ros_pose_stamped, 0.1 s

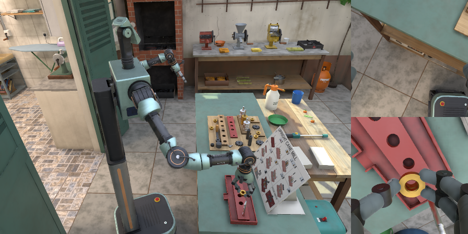R 456 -577 118, 3 -3 -100, 59 -81 4, 21, tips 0 -18 144, 12 19 146, -12 20 146. L 541 488 311, 44 0 -90, 0 -100 0, 126, tips 0 75 145, 12 -74 147, -12 -74 147. Base. Camera -111 -1251 1100, 27 80 -53, 94 -34 -4
right_pose: {position: {x: 0.4555, y: -0.5767, z: 0.1182}, orientation: {x: 0.951, y: 0.309, z: 0.007, w: 0.019}}
right_gripper: {position: 0.0208}
right_thumb: {thumb_x: 0.0000, thumb_y: -0.0184, thumb_z: 0.1442}
right_index: {index_x: 0.0115, index_y: 0.0193, index_z: 0.1458}
right_middle: {middle_x: -0.0115, middle_y: 0.0197, middle_z: 0.1460}
left_pose: {position: {x: 0.5413, y: 0.4882, z: 0.3106}, orientation: {x: 0.974, y: 0.000, z: 0.225, w: 0.001}}
left_gripper: {position: 0.1261}
left_thumb: {thumb_x: 0.0000, thumb_y: 0.0751, thumb_z: 0.1454}
left_index: {index_x: 0.0115, index_y: -0.0741, index_z: 0.1465}
left_middle: {middle_x: -0.0115, middle_y: -0.0741, middle_z: 0.1465}
base: {forward: 0.0000, left: 0.0000, turn_left: 0.000}

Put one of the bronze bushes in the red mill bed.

right_pose: {position: {x: 0.4566, y: -0.5759, z: 0.0761}, orientation: {x: 0.951, y: 0.307, z: 0.002, w: 0.020}}
right_gripper: {position: 0.0059}
right_thumb: {thumb_x: 0.0000, thumb_y: 0.0087, thumb_z: 0.1302}
right_index: {index_x: 0.0115, index_y: -0.0056, index_z: 0.1349}
right_middle: {middle_x: -0.0115, middle_y: -0.0061, middle_z: 0.1342}
left_pose: {position: {x: 0.5421, y: 0.4886, z: 0.3101}, orientation: {x: 0.974, y: 0.000, z: 0.225, w: 0.001}}
base: {forward: 0.0000, left: 0.0001, turn_left: 0.000}
